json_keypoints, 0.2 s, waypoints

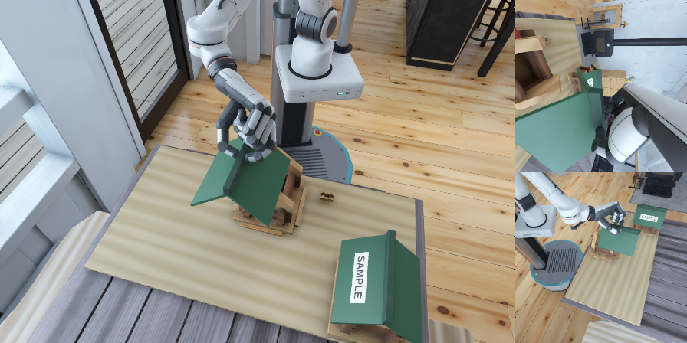R 683 -307 308, 74 -30 -60, 37 93 0, 1, tips 24 50 154, 26 82 157, 9 64 89, -15 60 80, -31 60 72. Base. Camera 1177 -322 872, -63 7 -77, 10 99 0
{"arm": {"points": [594.4, -271.4, 380.5, 679.0, -317.4, 308.0, 687.0, -297.5, 308.0], "thumb": [24.3, 50.3, 154.4], "index": [25.6, 81.6, 156.8], "middle": [9.1, 64.4, 89.3], "ring": [-14.6, 60.0, 79.9], "little": [-31.3, 59.9, 72.2]}, "base": [0.0, 0.0, 0.000]}

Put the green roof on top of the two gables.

{"arm": {"points": [567.4, -243.6, 365.7, 651.9, -288.2, 292.4, 659.3, -269.6, 292.3], "thumb": [27.2, 70.5, 143.9], "index": [30.0, 61.3, 143.9], "middle": [9.1, 63.8, 89.7], "ring": [-14.9, 60.4, 79.7], "little": [-30.5, 59.5, 72.4]}, "base": [0.1, 0.0, 0.000]}
